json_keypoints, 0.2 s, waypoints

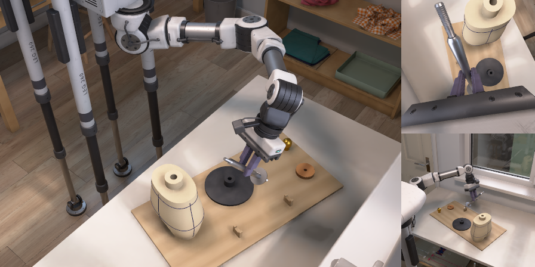R 780 -168 212, -17 -34 -92, -96 26 7, 15. Base. Camera 1187 -836 1121, -45 54 -71, 77 64 0
{"arm": {"points": [800.3, -126.2, 322.4, 797.2, -172.2, 210.2, 763.4, -162.9, 212.8]}, "base": [0.0, 0.0, 0.000]}

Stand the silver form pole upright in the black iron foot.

{"arm": {"points": [795.1, -97.9, 324.5, 782.7, -158.5, 221.1, 763.4, -153.2, 222.3]}, "base": [-0.3, 0.0, 0.000]}
